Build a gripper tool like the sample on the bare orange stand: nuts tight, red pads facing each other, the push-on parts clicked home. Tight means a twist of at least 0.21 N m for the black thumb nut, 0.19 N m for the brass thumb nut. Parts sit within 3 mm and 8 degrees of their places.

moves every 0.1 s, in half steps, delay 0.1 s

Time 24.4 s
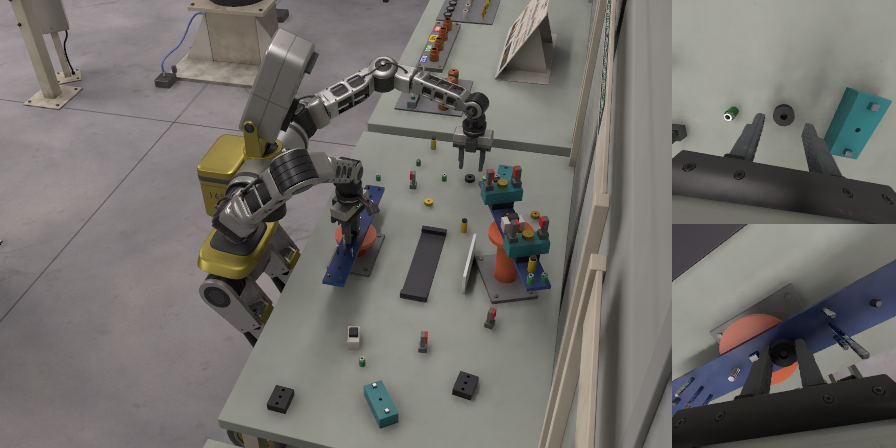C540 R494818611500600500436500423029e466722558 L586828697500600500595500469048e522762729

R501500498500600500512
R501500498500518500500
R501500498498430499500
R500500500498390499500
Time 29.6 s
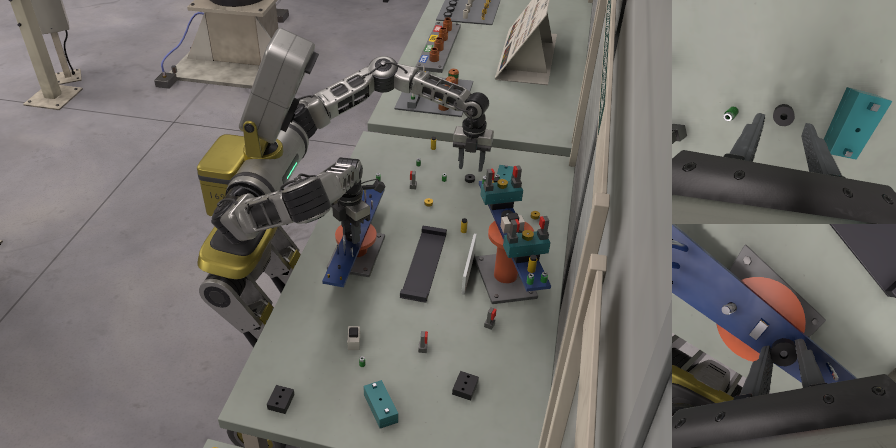C540 R494818611500600500540500408029e472732549 L586828697500600500595500469048e522762729

R501500498500616500500
R501500498500614500500
R501500498500614500500e477460535
R501500498500616500500
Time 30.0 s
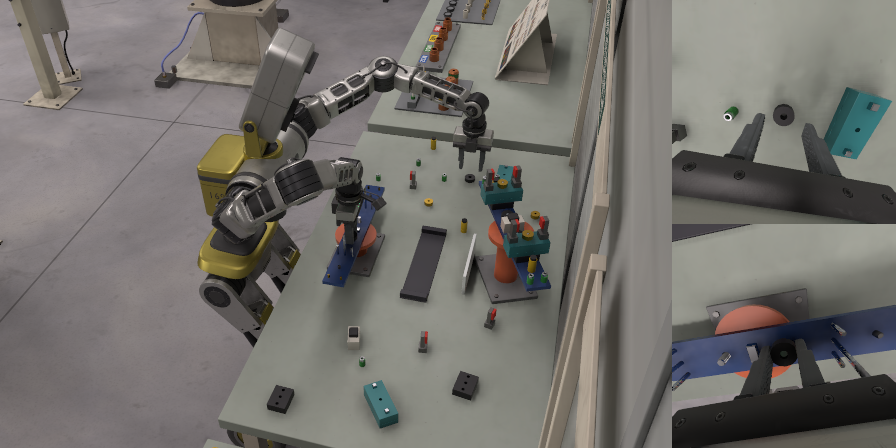C540 R494818611500600500465500406029e469727553 L586828697500600500595500469048e522762729

R501500498498616499500
R501500498498614499500
R501500498500598500512
R501500498498518499500
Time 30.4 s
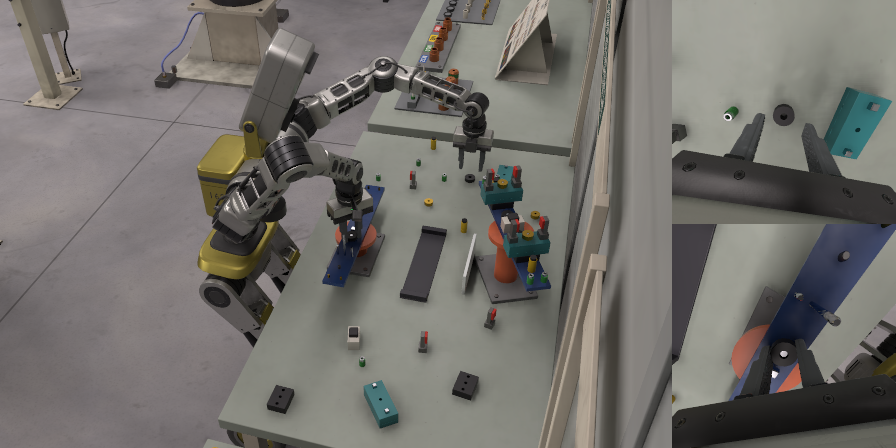C540 R494818611500600501406500466029e464718563 L586828697500600500595500469048e522762729

R501500498498430499500
R500500500500392500500
R500500500500386500500
R500500500500384500500
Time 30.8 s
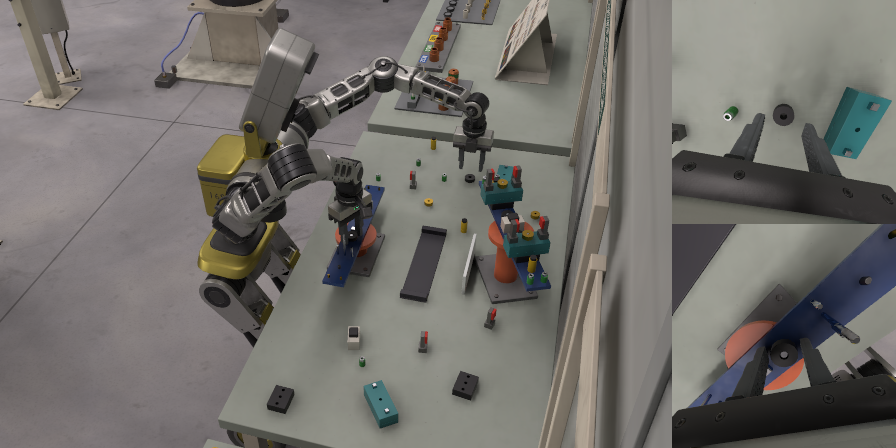C540 R494818611500600500433500426041e466721559 L586828697500600500595500469048e522762729

R500500500500384500500
R500500500500386500500e519532474
R500500500500386500500
R500500500500384500500
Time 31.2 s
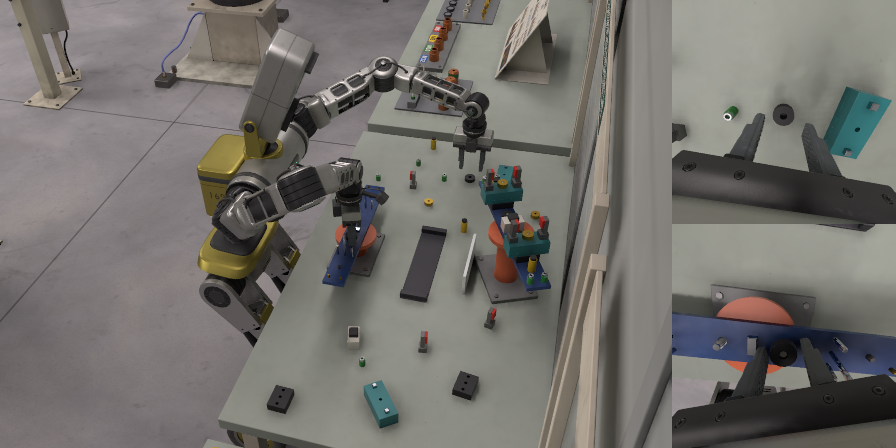C540 R494817611500600500515500401041e470729551 L586828697500600500595500469048e522762729

R500500500500384500500
R500500500500386500500e512530484
R500500500500386500500
R500500500500386500500
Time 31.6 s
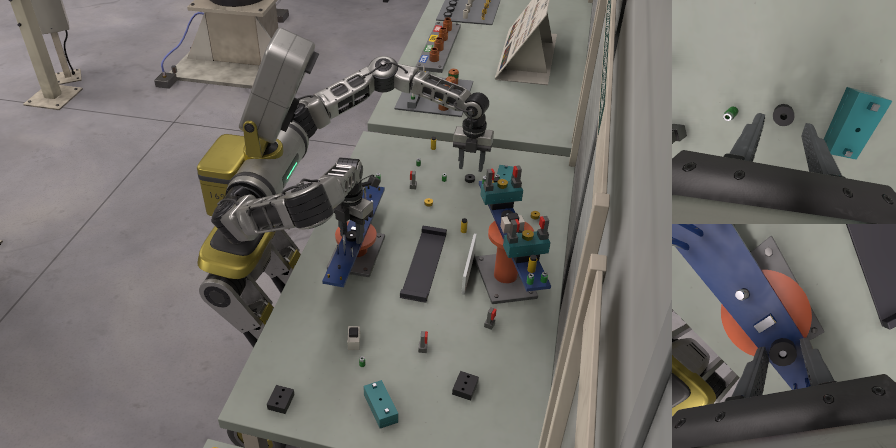C540 R494817611500600500586500448041e474737546 L586828697500600500595500469048e522762729

R500500500500386500500e511528488
R500500500500384500500
R499500502500384500500
R500502500500386500500e507524493
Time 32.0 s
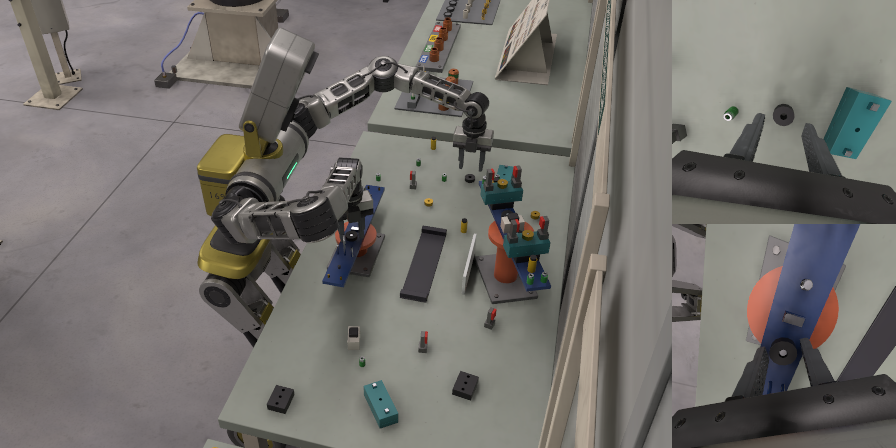C540 R494817611500600500594500533041e476744543 L586828697500600500595500469048e522762729

R500500500500386500500
R500500500500384500500
R500500500500384500500e507524493
R500500500500386500500
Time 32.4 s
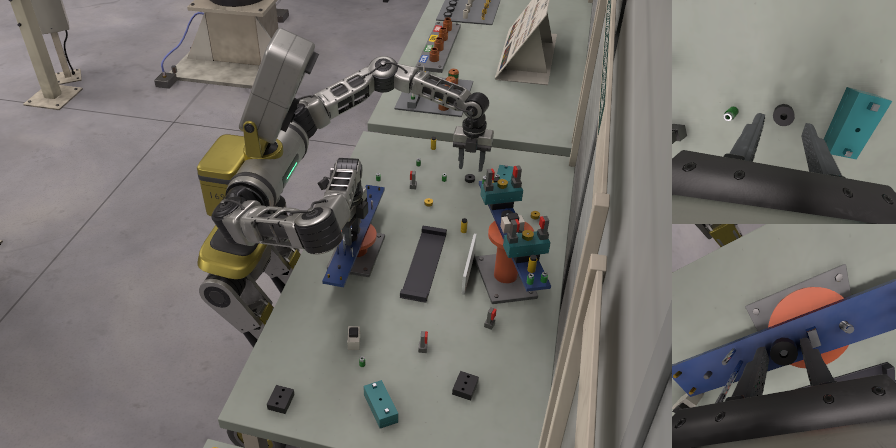C540 R494817611500600501534499594041e478750542 L586828697500600500595500469048e522762729

R500500500498386499500
R500500500498384499500e507520497
R499500502499384502500
R500500500499384502500
